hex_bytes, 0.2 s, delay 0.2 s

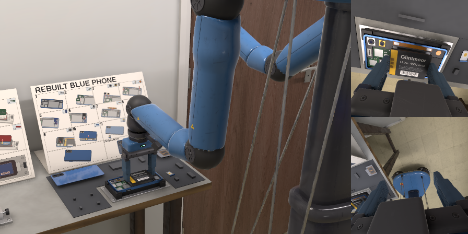R 157 509 1630, 0 100 0, 93 0 36, 94. L -93 714 1284, 0 100 0, 85 0 52, 77. Base. Camera 764, 1 37 93, 100 -3 0

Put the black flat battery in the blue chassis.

8008008008008008000007FC80A83980080080037C800800800
